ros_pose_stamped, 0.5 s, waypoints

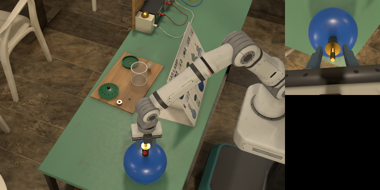R 485 443 193, 1 0 -100, -87 -50 -1, 46. Base. Camera 227 1174 1414, 23 -60 -76, -93 -37 1
pose: {position: {x: 0.4855, y: 0.4430, z: 0.1928}, orientation: {x: -0.866, y: 0.500, z: -0.004, w: 0.002}}
gripper: {position: 0.0460}
base: {forward: 0.0000, left: 0.0000, turn_left: 0.000}

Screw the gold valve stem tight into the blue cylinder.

pose: {position: {x: 0.4856, y: 0.4422, z: 0.1903}, orientation: {x: -0.999, y: -0.035, z: -0.004, w: -0.001}}
base: {forward: -0.0001, left: 0.0000, turn_left: 0.000}
